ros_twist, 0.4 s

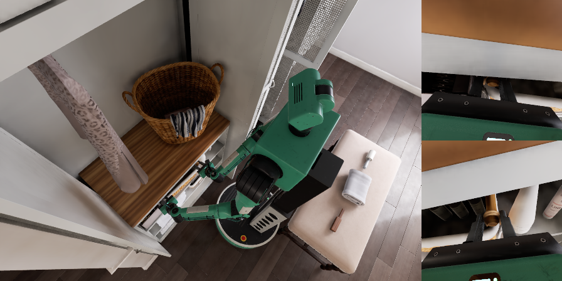R 474 113 183, 87 -9 -49, -10 -100 1, 31. L 512 436 181, 86 -11 -50, -13 -99 0, 29. Camera 62 574 1636, 27 -40 -87, -79 -61 3

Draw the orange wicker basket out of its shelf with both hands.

right_twist: {linear: {x: -0.046, y: -0.002, z: 0.000}, angular: {x: 0.01, y: 0.00, z: 0.01}}
right_gripper: {position: 0.000}
left_twist: {linear: {x: -0.053, y: -0.001, z: 0.000}, angular: {x: 0.01, y: 0.00, z: 0.03}}
left_gripper: {position: 0.000}
